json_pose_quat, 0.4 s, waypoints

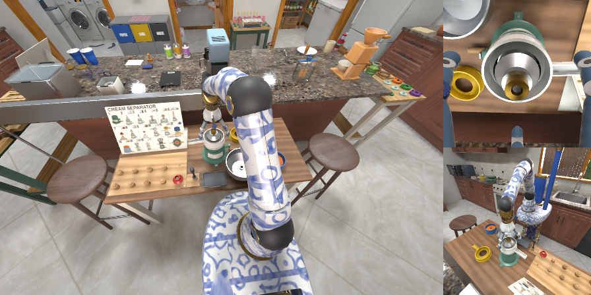R 555 126 217, -1 0 -100, 47 88 -1, 142, tips 0 -82 147, 71 41 147, -71 41 147. Base. Head -6 54. Camera 13 143 801, 58 -7 -81, -11 -99 0
{"arm": {"position": [0.555, 0.126, 0.217], "rotation": [0.004, -0.241, -0.970, 0.003], "gripper": 0.142, "thumb": [0.000, -0.082, 0.147], "index": [0.071, 0.041, 0.147], "middle": [-0.071, 0.041, 0.147]}, "base": [0.000, 0.000, 0.000], "head": [-0.113, 0.943]}

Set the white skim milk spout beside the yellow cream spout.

{"arm": {"position": [0.555, 0.126, 0.198], "rotation": [0.004, -0.241, -0.971, 0.002]}}
